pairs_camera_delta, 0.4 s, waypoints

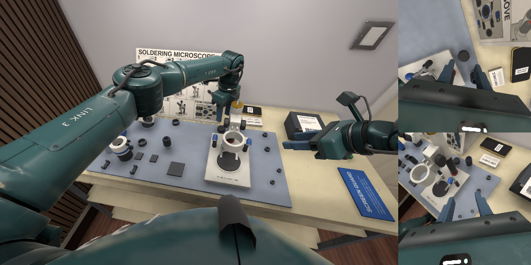R 269 23 432, -42 9 90, 81 -43 41, 47. L 98 -69 617, 0 70 72, 69 -52 51, 46. Base. Head 10 46. Camera 1343, 0 -70 -72

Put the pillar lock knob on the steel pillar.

R: position x=+0 y=+0 z=+0 | L: position x=+2 y=+49 z=+49 rotation rx=+0.1 ry=+0.0 rz=+0.0 | base forward=+0 left=+0 turn_left=+0.0 | head pan=-0.1 tilt=+0.0
